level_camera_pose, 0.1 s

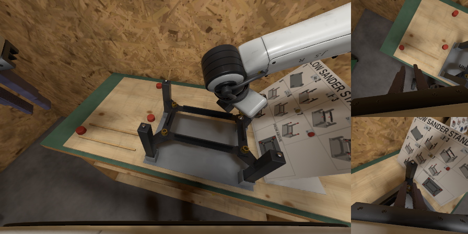R 227 305 291, 58 73 36, 52 0 -85, 16. L -338 219 220, -8 97 24, 93 -1 36, 27. Base. Head 0 50. Camera 504, 0 77 64, 100 0 0
R557576323558573536552500415016 L416555305492597524593499536027 B500500500 E500500

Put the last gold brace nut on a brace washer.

R556581322557574535552500415009
